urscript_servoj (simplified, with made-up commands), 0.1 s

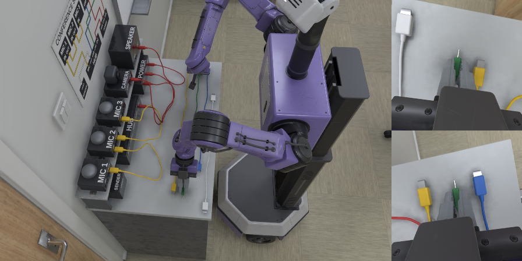R joints 112 51 40 126 42 102 -45, 370 -314 17, -2 -49 -87, -100 5 0, 10. L joints 129 8 21 120 86 61 -29, 399 253 17, 3 50 -87, 100 -5 0, 10. Torso joints 722. Base. Camera 308 730 1271, 4 -50 -86, -100 -6 -1
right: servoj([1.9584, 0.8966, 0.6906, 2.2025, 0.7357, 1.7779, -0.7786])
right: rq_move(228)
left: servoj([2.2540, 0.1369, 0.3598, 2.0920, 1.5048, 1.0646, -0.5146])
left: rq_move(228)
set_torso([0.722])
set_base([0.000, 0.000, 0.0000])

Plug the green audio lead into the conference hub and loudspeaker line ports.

right: servoj([1.9991, 0.8980, 0.6902, 2.2244, 0.7478, 1.8049, -0.8002])
right: rq_move(255)
left: servoj([2.2937, 0.1405, 0.3737, 2.1108, 1.5216, 1.0883, -0.5450])
left: rq_move(255)
